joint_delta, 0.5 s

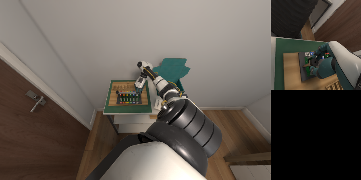R joints 20 48 69 79 -108 -105, 363 -480 122, 0 0 -100, -12 99 0, 24, tips 15 27 124, 24 66 125, 6 67 126, -10 41 65, -22 39 59. Torso joints 458. Base. Head -47 49. Camera 43 -63 754, 44 -48 -76, -74 -68 0

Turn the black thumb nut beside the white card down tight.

R350598613638742734479t502520494i498488497m499488496r500500497l501500497 B500500500
